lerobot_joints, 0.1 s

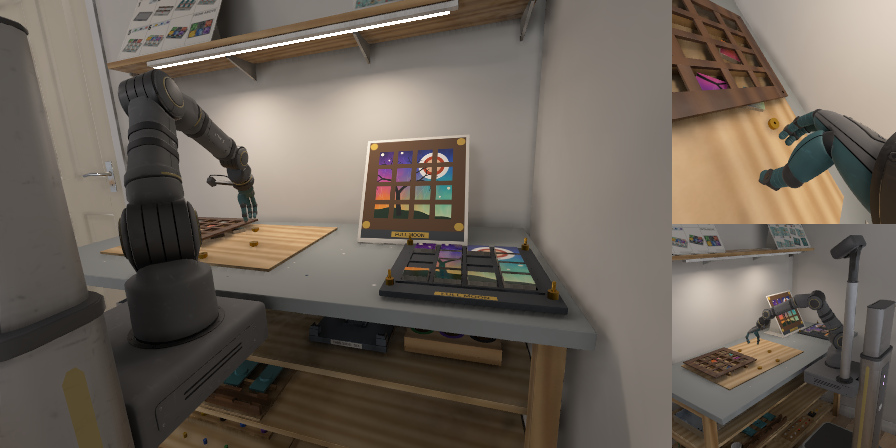R joints -48 26 -34 96 27 27 -17, 549 191 79, -1 -1 -100, 95 31 -1, 49, tips 13 8 104, 18 70 105, 4 70 105. Torso joints 437. Base. Camera -322 -447 273, 91 36 -22, 35 -93 -6
{"j1.pos": -47.7, "j2.pos": 26.0, "j3.pos": -33.8, "j4.pos": 96.1, "j5.pos": 26.8, "j6.pos": 27.0, "j7.pos": -16.7, "grip.pos": 61, "thumb_x.pos": 13.1, "thumb_y.pos": 8.4, "thumb_z.pos": 104.5, "index_x.pos": 18.0, "index_y.pos": 69.8, "index_z.pos": 105.1, "middle_x.pos": 3.9, "middle_y.pos": 70.1, "middle_z.pos": 105.0, "t1.pos": 436.9, "forward.pos": 0.0, "left.pos": 0.0, "turn_left.pos": 0.0}

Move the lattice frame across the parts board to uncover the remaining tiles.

{"j1.pos": -43.9, "j2.pos": 35.5, "j3.pos": -25.5, "j4.pos": 80.0, "j5.pos": 29.6, "j6.pos": 32.4, "j7.pos": -22.1, "grip.pos": 61, "thumb_x.pos": 13.1, "thumb_y.pos": 7.6, "thumb_z.pos": 104.5, "index_x.pos": 17.8, "index_y.pos": 69.6, "index_z.pos": 105.1, "middle_x.pos": 3.9, "middle_y.pos": 70.7, "middle_z.pos": 105.1, "t1.pos": 436.9, "forward.pos": 0.0, "left.pos": -0.1, "turn_left.pos": 0.0}
